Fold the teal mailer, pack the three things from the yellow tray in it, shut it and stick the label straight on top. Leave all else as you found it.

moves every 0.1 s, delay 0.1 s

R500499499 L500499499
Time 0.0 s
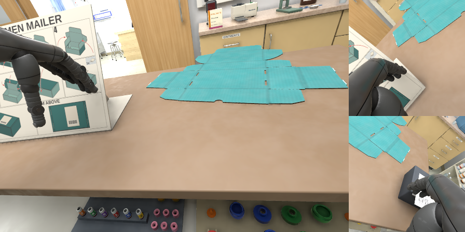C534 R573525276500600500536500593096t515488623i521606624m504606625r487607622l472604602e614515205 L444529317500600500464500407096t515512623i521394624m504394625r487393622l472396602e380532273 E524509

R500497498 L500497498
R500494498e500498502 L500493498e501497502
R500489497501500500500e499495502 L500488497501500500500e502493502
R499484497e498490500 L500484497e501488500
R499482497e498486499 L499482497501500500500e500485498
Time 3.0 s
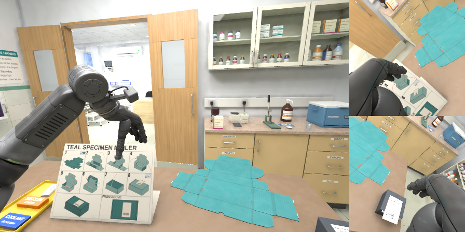C513 R595547319500600501540499591096t515488623i521606624m504606625r487607622l472604602e621539237 L467551365500600501460501409096t515512623i521394624m504394625r487393622l472396602e404554315 E524509

R500477498e496477498 L500477499500500500500e502478498
R500480499e497480499 L501480499e502480498
R501479499500500500500e497479499 L501479499e503480499
R501478500e497478499 L501478499e503480499
R501477499e496478500 L500476499e503479500
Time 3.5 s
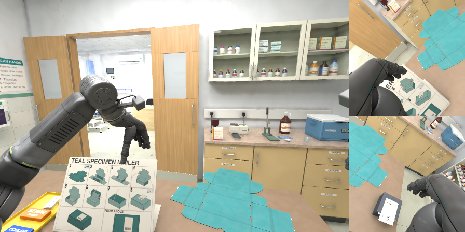C511 R597550324500600501541499591096t515488623i521606624m504606625r487607622l472604602e622540241 L470553371500600501460501409096t515512623i521394624m504394625r487393622l472396602e407556319 E524509

R500480499e497480500 L500479499500500500500e503481500
R500482499e498482500 L500481499e503483500
R501481499500500500500e498481500 L501481499e503483501
R501479499e498480500 L501479499500500500500e504482501
R501480499e499481500 L501480499e504483501
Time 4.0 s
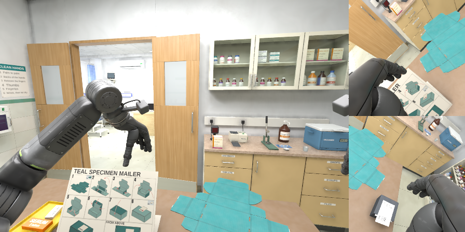C510 R599551328500600500541500591096t515488623i521606624m504606625r487607622l472604602e622541243 L472554374500600500459501409096t515512623i521394624m504394625r487393622l472396602e410558322 E524509

R500483499500500500500e500482500 L500483499e502485501
R500487498e501486500 L500487499e501488501
R500491498e500491501 L500490499e501493502
R501495499e500496501 Le505499501
hold
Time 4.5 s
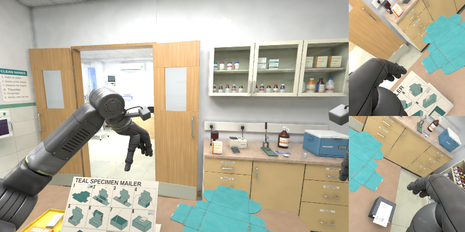C509 R599554329500600500541500591096t515488623i521606624m504606625r487607622l472604602e622542245 L472557376500600500460500409096t515512623i521394624m504394625r487393622l472396602e412561324 E524509

R500498498
L500497498500500500500
R500498498
hold
E498501
E484507
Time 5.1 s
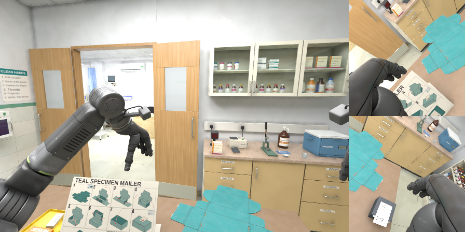C509 R600553329500600500541500591096t515488623i521606624m504606625r487607622l472604602e622542245 L472557376500600500460500409096t515512623i521394624m504394625r487393622l472396602e412561324 E524509

E458519
E424534
E392549
E368560
E356566
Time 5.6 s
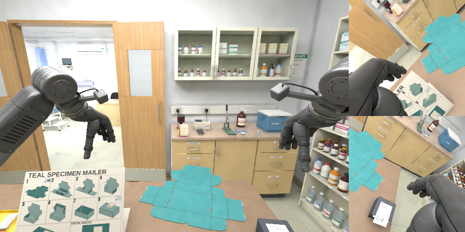C516 R570551351500600500516500599096t515488623i521606624m504606625r487607622l472604602e613539275 L435554363500600500484500401096t515512623i521394624m504394625r487393622l472396602e390558298 E509516

E357565
E369559
E393548
E427533
hold
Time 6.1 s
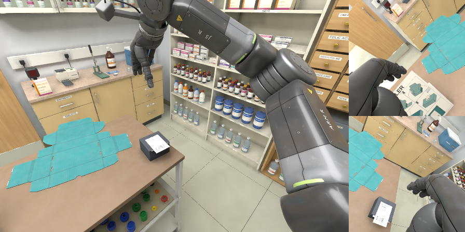C535 R470543366500600500446500584096t515488623i521606624m504606625r487607622l472604602e553532338 L360546286500600500554500416096t515512623i521394624m504394625r487393622l472396602e371550207 E468534

hold
hold
hold
hold
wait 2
B500498501
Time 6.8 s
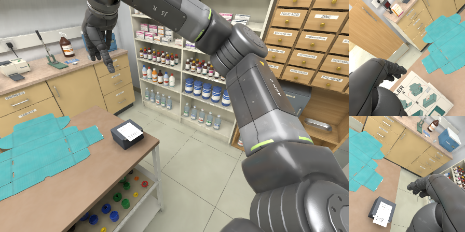C538 R451541361500600500435500576096t515488623i521606624m504606625r487607622l472604602e537530345 L354545266500600500565500424096t515512623i521394624m504394625r487393622l472396602e375549190 E460538

B502493503
B504486506
B507477509
B509470512
B511463514
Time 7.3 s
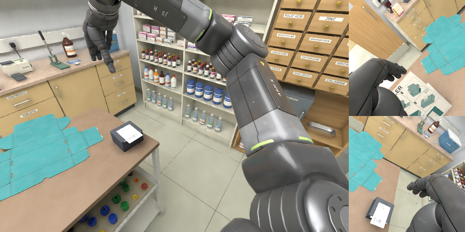C538 R451541362500600501435500576096t515488623i521606624m504606625r487607622l472604602e538530345 L354545267500600500565500424096t515512623i521394624m504394625r487393622l472396602e374549191 E460538

B513456517
B515451519
B517446522
B518442523
B519439525
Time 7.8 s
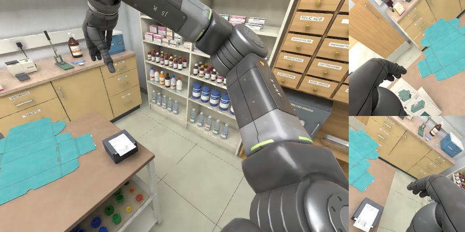C538 R451541361500600500435500576096t515488623i521606624m504606625r487607622l472604602e537530342 L354545267500600500565500424096t515512623i521394624m504394625r487393622l472396602e372549189 E460538

B520435526
B520434526
B520433526
B521433527
B521434527
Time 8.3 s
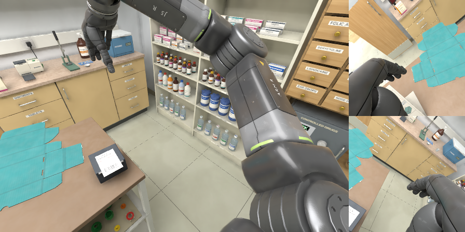C538 R451541361500600500435500576096t515488623i521606624m504606625r487607622l472604602e536530341 L353545266500600500565500424096t515512623i521394624m504394625r487393622l472396602e372549188 E460538

B520435526
B518439525
B517443523
B516447521
B515452519
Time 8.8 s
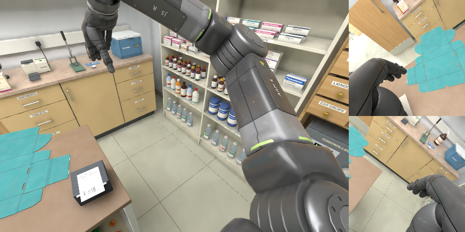C538 R451541361500600500435500576096t515488623i521606624m504606625r487607622l472604602e536530341 L354545266500600500565500424096t515512623i521394624m504394625r487393622l472396602e372549188 E460538

B513460516
B510466514
B508472511
B506479508
B504487505
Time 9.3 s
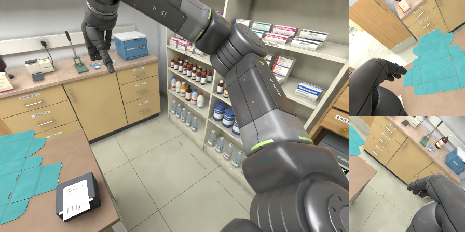C538 R451541361500600500435500576096t515488623i521606624m504606625r487607622l472604602e536530343 L354545266500600500565500424096t515512623i521394624m504394625r487393622l472396602e373549188 E460538

B501494503
B500496504
B500493508
L501499499 B500487516
B499480523
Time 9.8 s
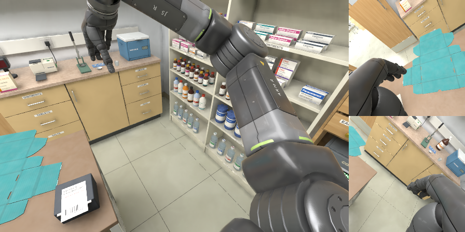C538 R451541361500600501435500576096t515488623i521606624m504606625r487607622l472604602e538530345 L354545266500600500565500424096t515512623i521394624m504394625r487393622l472396602e375549191 E460538

B499474529
B499469534
B499464541
B499460547
B500455552
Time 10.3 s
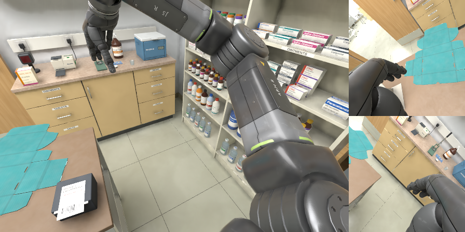C538 R451541361500600500435500576096t515488623i521606624m504606625r487607622l472604602e538530343 L354545267500600500565500424096t515512623i521394624m504394625r487393622l472396602e372549192 E460538

B500451557
B500447562
B500444565
B501440569
B501437572
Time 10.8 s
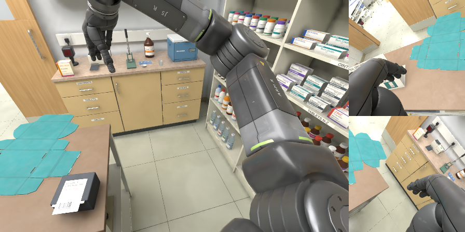C538 R451541361500600500435500576096t515488623i521606624m504606625r487607622l472604602e538530342 L354545267500600500565500424096t515512623i521394624m504394625r487393622l472396602e371549192 E460538

B501434576
B501432578
B501431580
B501430581
B501431580
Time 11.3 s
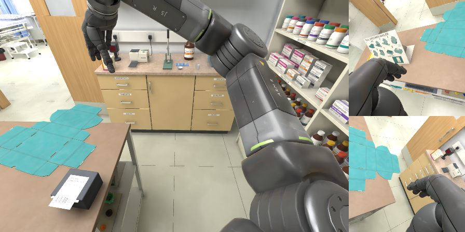C538 R451541361500600500435500576096t515488623i521606624m504606625r487607622l472604602e537530342 L354545267500600500565500424096t515512623i521394624m504394625r487393622l472396602e370549192 E460538

B502430581
B502431580
B501432579
B501434576
B501435575
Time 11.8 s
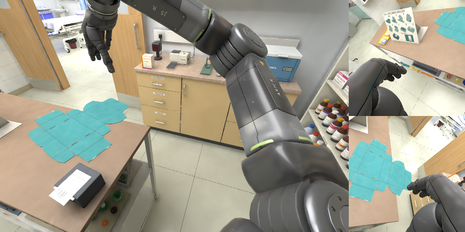C538 R451541361500600500435500576096t515488623i521606624m504606625r487607622l472604602e537530341 L354545267500600500565500424096t515512623i521394624m504394625r487393622l472396602e370549192 E460538

B501438572
B500440569
B500444565
B500447561
B500452556
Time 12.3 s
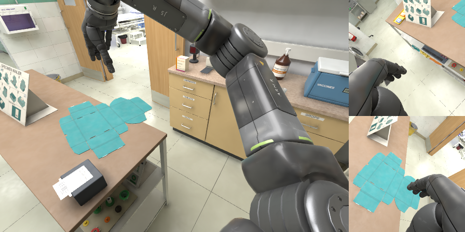C538 R451541361500600500435500576096t515488623i521606624m504606625r487607622l472604602e537530342 L353545266500600500565500424096t515512623i521394624m504394625r487393622l472396602e371549191 E460538

B500455551
B500461545
B499465541
B499471534
B499475528
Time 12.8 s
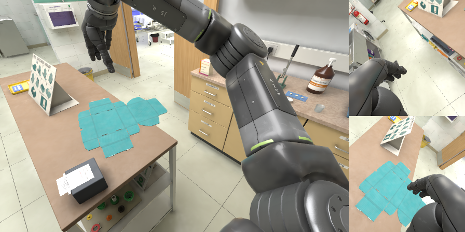C538 R451542361500600500435500576096t515488623i521606624m504606625r487607622l472604602e537530343 L354545266500600500565500424096t515512623i521394624m504394625r487393622l472396602e372549190 E460538

B499481521
B499487515
B500493508
B500496503
B500494500
